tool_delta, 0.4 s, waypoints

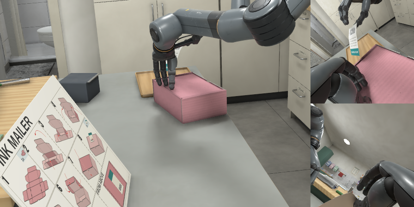R 61 352 1580, -80 52 -29, -50 -85 -16, 19, tips 16 28 123, 25 64 124, 6 64 124, -14 64 120. L 16 445 1383, 4 100 3, 16 2 -99, 22, tips 17 -27 124, 25 -65 125, 6 -66 125, -14 -65 121. Base. Camera 1321, -2 35 94, 100 7 0

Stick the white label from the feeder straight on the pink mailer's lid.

R510505499500496500500t500500500i500500500m500500500r500500500 L503518473499500497501t499500500i500500499m500500500r500500500
